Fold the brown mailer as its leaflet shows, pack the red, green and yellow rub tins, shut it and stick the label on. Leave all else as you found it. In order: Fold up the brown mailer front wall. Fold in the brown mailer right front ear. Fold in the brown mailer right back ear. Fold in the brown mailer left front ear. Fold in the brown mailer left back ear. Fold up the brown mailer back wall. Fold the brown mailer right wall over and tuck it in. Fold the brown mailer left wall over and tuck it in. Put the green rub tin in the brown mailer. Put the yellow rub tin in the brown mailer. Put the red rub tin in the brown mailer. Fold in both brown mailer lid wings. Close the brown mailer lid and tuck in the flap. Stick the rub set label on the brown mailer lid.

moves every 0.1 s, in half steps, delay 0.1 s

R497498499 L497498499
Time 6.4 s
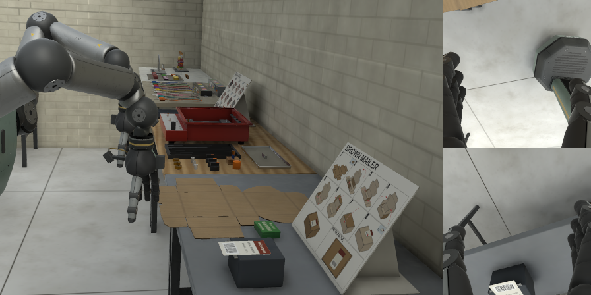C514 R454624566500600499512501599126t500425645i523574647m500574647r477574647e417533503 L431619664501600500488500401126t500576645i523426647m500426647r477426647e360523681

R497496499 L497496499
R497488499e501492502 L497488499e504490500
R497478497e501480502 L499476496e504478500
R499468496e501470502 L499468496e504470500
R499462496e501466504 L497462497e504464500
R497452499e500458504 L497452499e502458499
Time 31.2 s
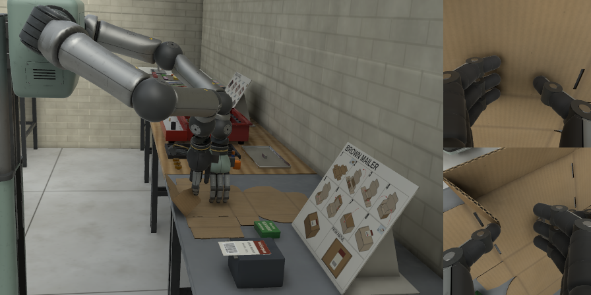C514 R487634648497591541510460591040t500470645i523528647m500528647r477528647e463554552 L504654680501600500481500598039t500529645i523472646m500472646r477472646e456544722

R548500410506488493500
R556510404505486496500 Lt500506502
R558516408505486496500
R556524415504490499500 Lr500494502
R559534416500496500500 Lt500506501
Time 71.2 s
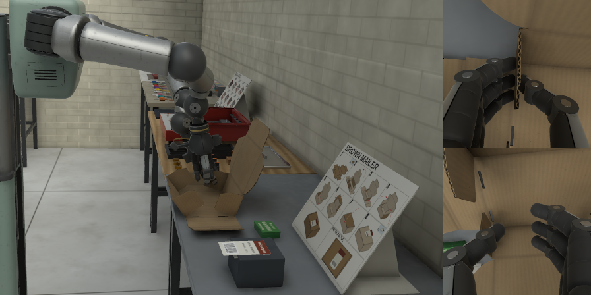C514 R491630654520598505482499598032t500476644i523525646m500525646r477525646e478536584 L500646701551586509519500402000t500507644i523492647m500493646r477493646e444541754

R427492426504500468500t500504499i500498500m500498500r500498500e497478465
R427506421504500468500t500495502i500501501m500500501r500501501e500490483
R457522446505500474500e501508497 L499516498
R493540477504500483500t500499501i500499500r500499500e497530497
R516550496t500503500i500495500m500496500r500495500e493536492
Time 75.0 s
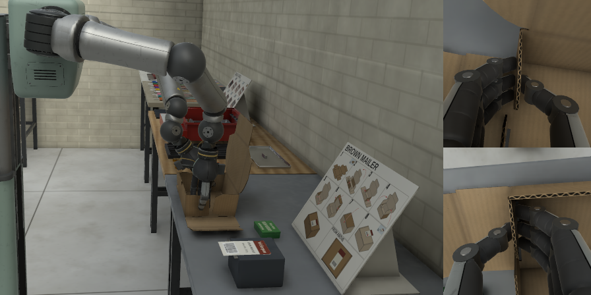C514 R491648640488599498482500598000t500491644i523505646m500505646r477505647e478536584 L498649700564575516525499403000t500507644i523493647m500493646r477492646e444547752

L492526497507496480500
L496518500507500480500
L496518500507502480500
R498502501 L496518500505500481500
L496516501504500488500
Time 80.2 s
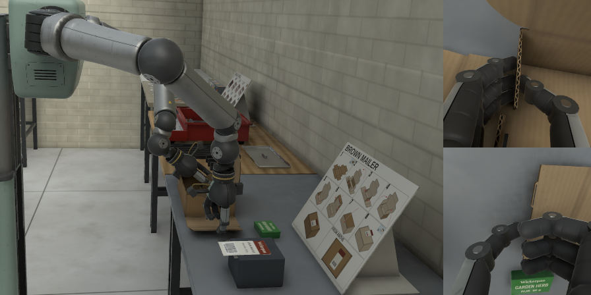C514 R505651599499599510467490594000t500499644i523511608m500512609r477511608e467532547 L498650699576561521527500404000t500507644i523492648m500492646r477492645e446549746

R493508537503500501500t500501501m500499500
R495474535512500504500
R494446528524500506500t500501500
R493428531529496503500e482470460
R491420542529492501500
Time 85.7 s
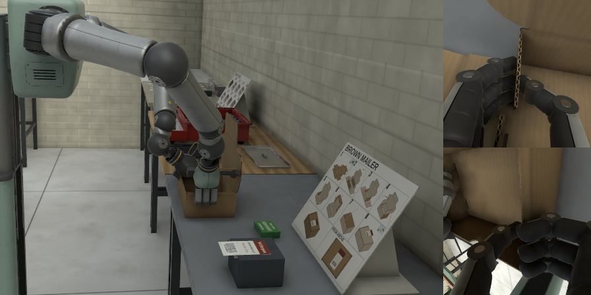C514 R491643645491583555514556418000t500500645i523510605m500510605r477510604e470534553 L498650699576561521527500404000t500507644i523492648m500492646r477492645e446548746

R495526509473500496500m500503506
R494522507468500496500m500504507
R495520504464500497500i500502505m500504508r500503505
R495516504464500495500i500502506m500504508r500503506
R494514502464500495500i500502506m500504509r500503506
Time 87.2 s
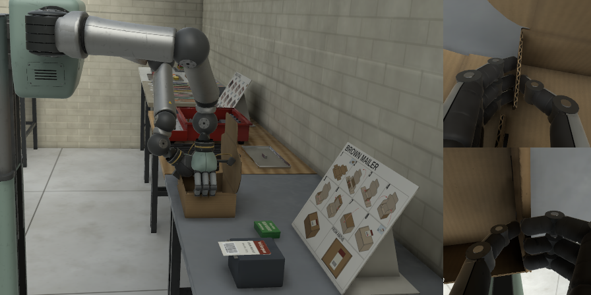C514 R492644642502599488516488402000t500496647i523512613m500514614r477513614e480527592 L498650699576561521527499404000t500507644i523493648m500492646r477492645e446549746

R499502492t500509495i500499496m500497495r500500499
Rt500510495
R499502492498500501500t500511495r500499498
R500504494491500499500t500511494r500499498
R499508496484502498500t500512494r500498495
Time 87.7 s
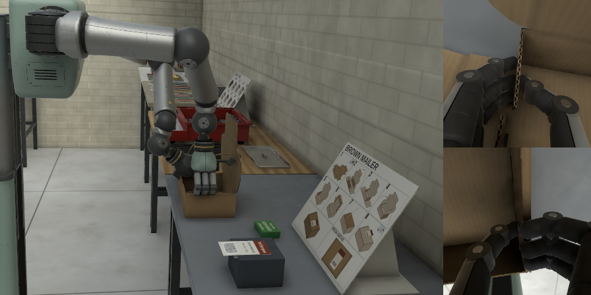C514 R492644642502599487517487402000t500496646i523511608m500511609r477512613e480527593 L498650699576561521527499404000t500507644i523493648m500492646r477492645e446549746

R499512496486502497500t500512494
R498518494r500499498
R499522496t500510495r500499499
R498526501
R496532506
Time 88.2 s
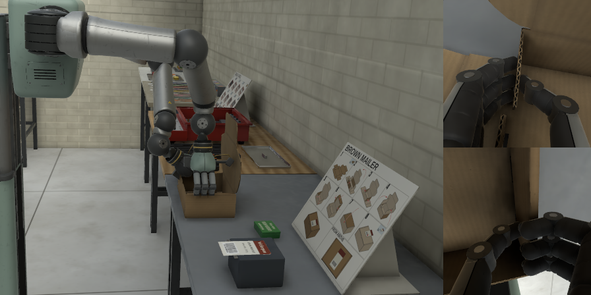C514 R492645643504598480516479403000t500501644i523512608m500512607r477512607e479529601 L498650699576561521527500404000t500507644i523493648m500492646r477492646e446549746

R494538513t500509497
R494538517i500498501r500497501
R492538523501500504500t500507498r500497503
R493538525i500497502m500495501
R492538523t500504498i500497502m500494501r500496504
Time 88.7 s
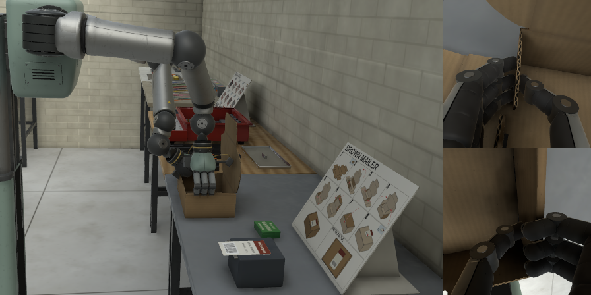C514 R492645645505598479515478404000t500505643i523514606m500514606r477514606e478530604 L497650699576561521527500404000t500507644i523492648m500492646r477492646e446549746

Rt500503499i500497504m500494502
R490538517r500495505
Rt500502499i500496503m500493502
Rt500499500i500495503m500493502r500494503
R491538515t500497501i500495503m500494503r500493503
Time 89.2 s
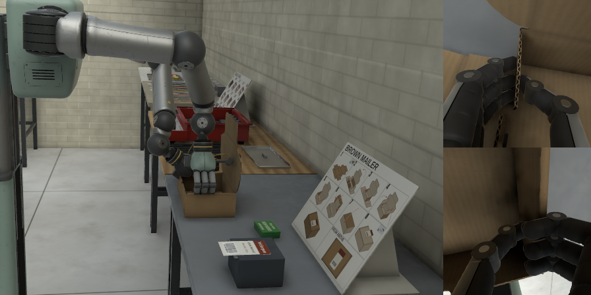C514 R492645645505597477515477404000t500506643i523514608m500514607r477515607e478530606 L497650699576561521527499404000t500507644i523492648m500492646r477492646e446548746

R494528500t500497501i500495503m500494503
R497516486t500499500i500494503m500493503r500492503
R496508480t500498500i500495502m500493502r500492502
R498504479t500498500
R498500479i500498501m500497501r500496501
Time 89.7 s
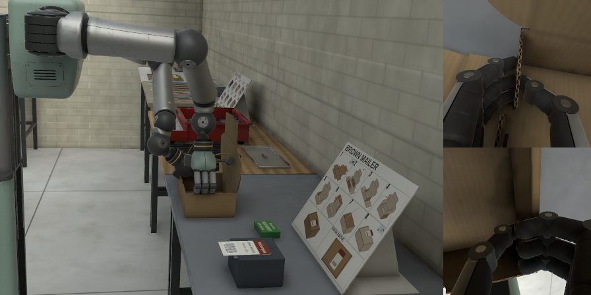C514 R492644643504598479516479404000t500500645i523507609m500507609r477507609e479529602 L497650699576561521527499404000t500507644i523493648m500492646r477492645e446549746

R498498479i500501502m500498502r500497501
R500498478i500503499m500503500r500501500
R501502480i500504498m500504498r500504498
Rt500506498m500505498r500507499
R500504485m500504499r500505499
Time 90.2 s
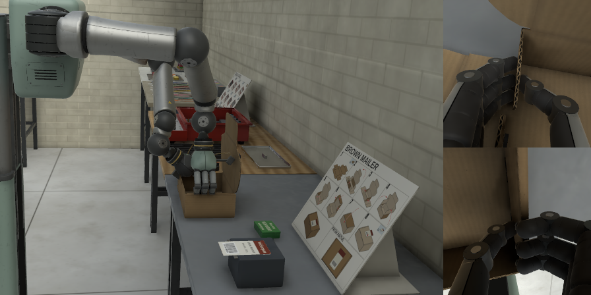C514 R492643641504598480516480403000t500493647i523510609m500508609r477506609e479527598 L497650699576561521527499404000t500507644i523493648m500492646r477492646e446549746

Rt500509497r500504500
Rt500510496
Rt500512495r500501500
R500510489t500513495
R499514492t500514494
R498518494t500515494
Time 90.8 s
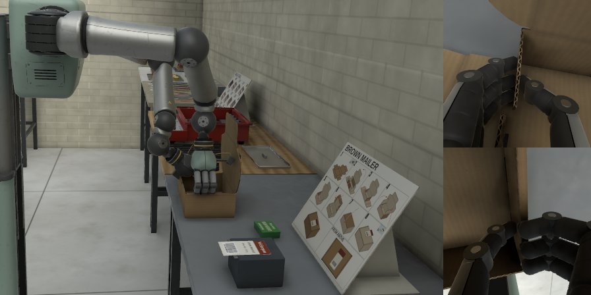C514 R492644641504598480516480403000t500494647i523511608m500511609r477511608e479528599 L497650699576561521527499404000t500507644i523493648m500492646r477492646e446549746

R498522494t500515493
R499526496t500515494
R497528503
R497534508
R494540513r500498501
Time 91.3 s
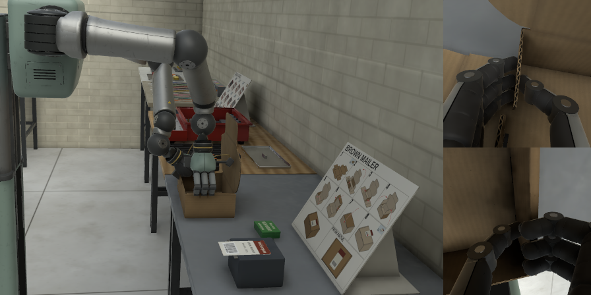C514 R492645643504598480516479403000t500501645i523512607m500513607r477513607e479529601 L497650699576561521527500404000t500507644i523493648m500492646r477492646e446549746

R494540517
R492540523t500508496r500497502
R492540527i500497502r500496503
R491540532i500494501
R491540532i500493501m500494502r500494503
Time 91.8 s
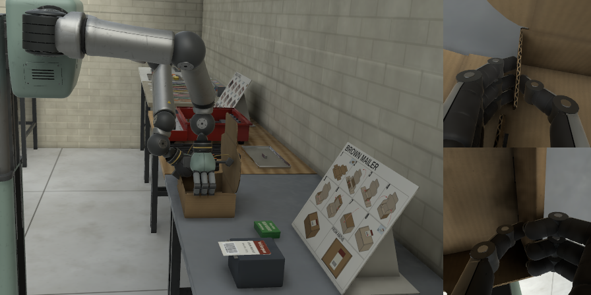C514 R491646644505597478515478404000t500505643i523516607m500516607r477517607e478530604 L497650699576561521527500404000t500507644i523493648m500492646r477492646e447548746

R489540520t500497501i500493501m500495504r500494504
Rt500492504i500495502m500495502r500494504
Rt500491504i500495502m500494503r500494503
Ri500494502r500493502
Ri500494501m500493501r500492502
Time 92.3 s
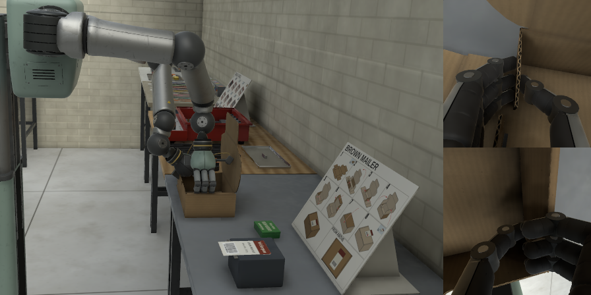C514 R492645647505597476515475404000t500504644i523513609m500514609r477514609e478531608 L497650700576561521527499404000t500507644i523492648m500492646r477492646e446549746

Rt500498501i500494500m500492500r500492501
R491534499i500494499r500491500
R492522490i500494499m500492499r500491499
R493512483503500503500m500494499r500492499
R495502476498500501500i500497499m500496499
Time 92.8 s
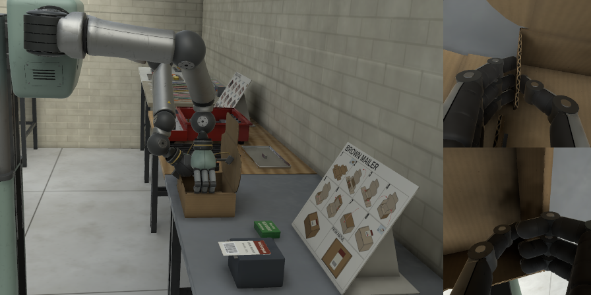C514 R492644646505597476516476404000t500501645i523508609m500508609r477509609e478530606 L497650700576561521527499404000t500507644i523492648m500492646r477492645e446549746

R498500473496502500500i500499500m500499500r500497500
R501498471496502500500i500502500m500501500r500500501
R502500473i500505500m500504500r500503500
R501504476t500504498m500505500r500506500 L498518501505500491500
R502510478t500506497m500505500r500505499
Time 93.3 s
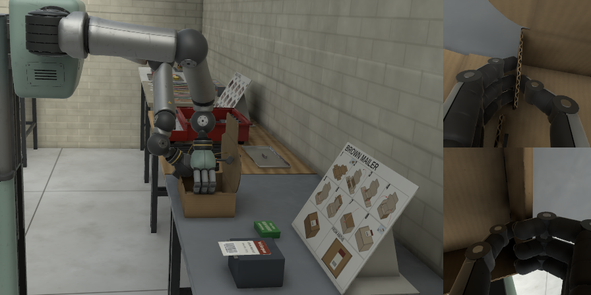C514 R492643642505596473516473405000t500495647i523508608m500506608r477504609e479528605 L497650699576561521527499404000t500507644i523493648m500492646r477492646e446549746

R501516482r500505500
R501522482494502500500t500508497
R502524484491502499500
R500524485490500497500t500509497
R500530485493500499500t500510497
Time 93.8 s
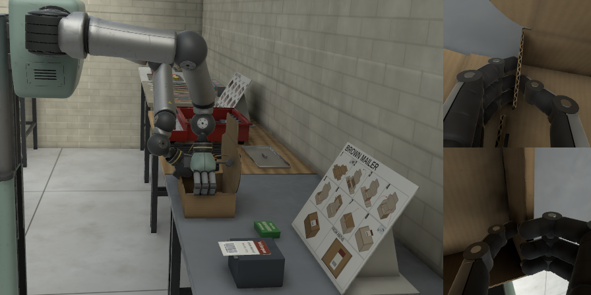C514 R492645641505596471516471406000t500493647i523511608m500511608r477511608e478530606 L497650699576561521527500404000t500507644i523493648m500492646r477492646e446549746

R500534485t500511496
R500538485496502501500t500512496
R501538487r500498502
R499538487t500513496m500497502 L498518501
Rt500514495i500497502r500497502
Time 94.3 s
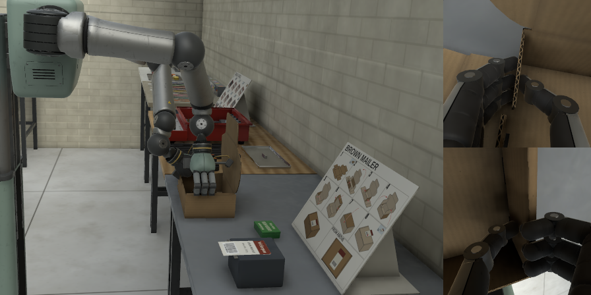C514 R492646641506595469515468407001t500494646i523513606m500513606r477513606e477531609 L497650699576561522527500404000t500507644i523493648m500492646r477492646e446550746

hold
Rt500515494r500496503
Rt500516494m500496502
Rt500517494i500496503m500495503
R498538490503502503500t500517493r500495504
R498540494508502503500t500519492i500495503
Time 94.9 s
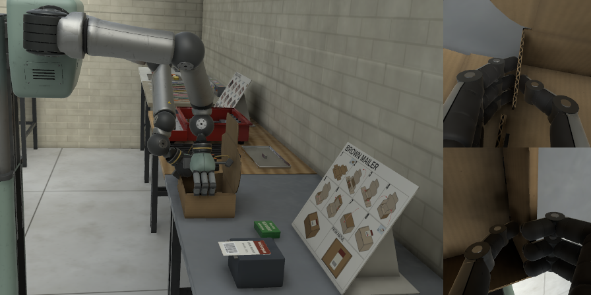C514 R492646641506595469515468406001t500495647i523513607m500513606r477514606e478531609 L497650699576561521527500404000t500507644i523493648m500492646r477492646e446550746

R498540501510500504500t500519491i500495503m500494503
R496540506510500504500t500520491r500494504
R497540508509500505500i500495504
R495540509506500504500t500519490i500494504m500493504r500493505
hold
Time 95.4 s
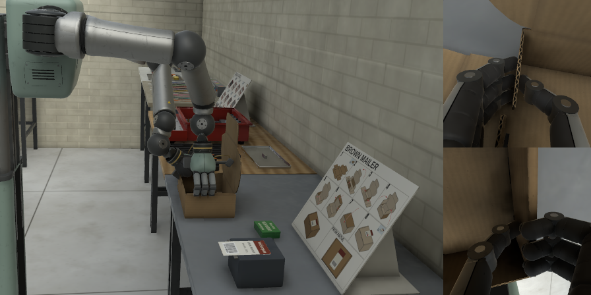C514 R492645642505598479516478404000t500498647i523513607m500513607r477513606e479530602 L497650699576561522527500404000t500507644i523493648m500492646r477492646e446549746

R495542509i500494504
Rm500494505r500493505
Ri500495504r500493506
Rt500519489
R494542511504500505500i500495504m500494505
R492540512509500505500
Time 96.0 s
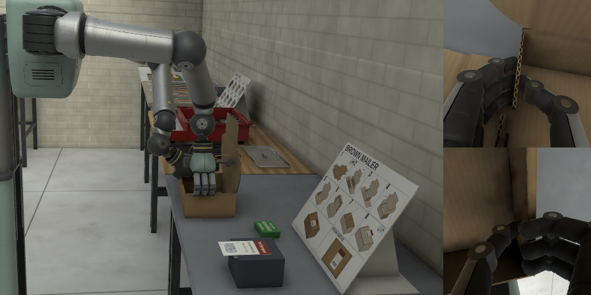C514 R492645642504598482516481403000t500498647i523511608m500512608r477512607e479529599 L497650699576561521527500404000t500507644i523493648m500492646r477492646e446549746

R489540511512500504500t500519488m500494505r500494506
R487540512513500506500i500496505
R488538513513500506500r500495507
R487538516510502504500t500519487m500496506
R487538516506500504500t500519487r500497508
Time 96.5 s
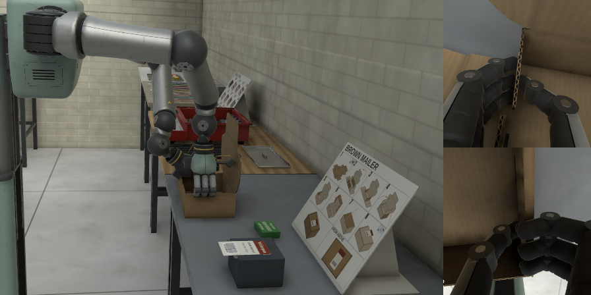C514 R492645642502600493516493402000t500499646i523509607m500510607r477510607e479529591 L497650699576561521527500404000t500507644i523493648m500492646r477492646e446549746

Rt500519487i500498506m500497506
Rt500518487i500499506m500498506r500498508
hold
R488538513498500501500t500518487i500500506m500498506
R490530508489500500500m500499507r500499508
R494520500480502499500t500517487
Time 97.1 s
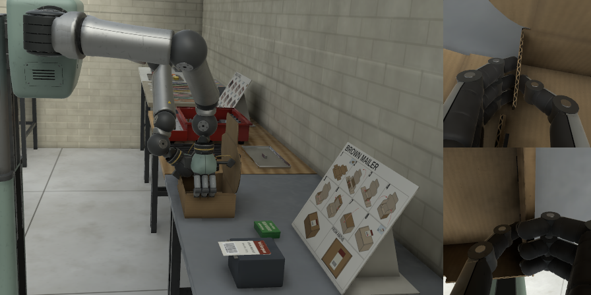C514 R492645642502600495517494402000t500501645i523510608m500510608r477510608e479529589 L497650699576561521527500404000t500507644i523493648m500492646r477492646e446549746

R496512495478502498500i500500505
R501506491480500497500i500500504m500499505r500499506
R500504489i500500502m500499502r500499504 L500514504503500497500
R501502487495502498500r500499502 L501512504502500499500
Ri500500499m500499499r500499500 L503510503
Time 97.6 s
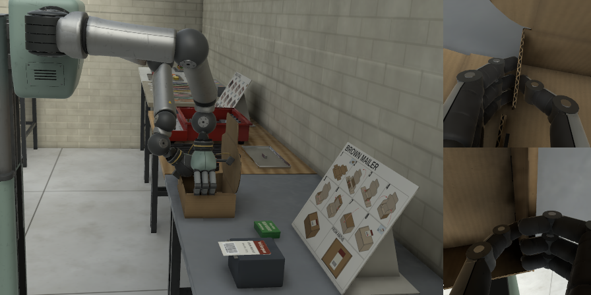C514 R492644642503598481517480403000t500500644i523511613m500511613r477511614e479528599 L498650699575562521527500404000t500507644i523494647m500493646r477492646e445550747

Rt500518488 L503510501503502497500
Rt500518488i500500497m500500498r500499499
Ri500500496r500500499 L500510504501500497500
R498502490m500501498r500500499 L499510507
Rm500501497r500500499
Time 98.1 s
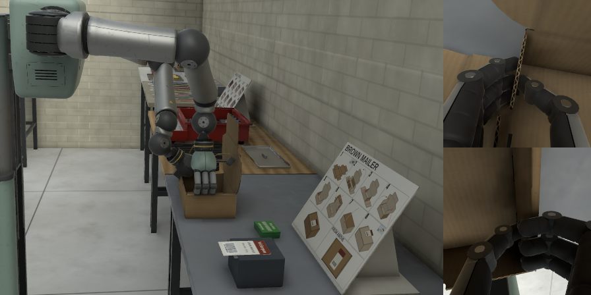C514 R492644642503598480516480403000t500503643i523510610m500510611r477511612e479528599 L498650698575562521527500404000t500507644i523495647m500493646r477491646e446549746

Rt500515490r500500499
Rr500499499
Rt500513491
R498500490t500513492 L500510506501500502500i500515492r500517493
R499500492t500512493 L502508506500500506500
R499500492t500511493r500500499
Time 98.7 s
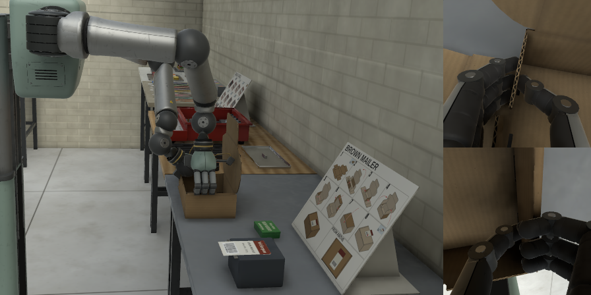C514 R492644642504598480516480403000t500504642i523511609m500511609r477511610e479528599 L498650699575563521526500404000t500507644i523495647m500493646r477491646e446549747

Rt500510494
Rt500509495r500499498 L500508504
Rt500508496
Rt500507496
R497506488498502501500t500506497
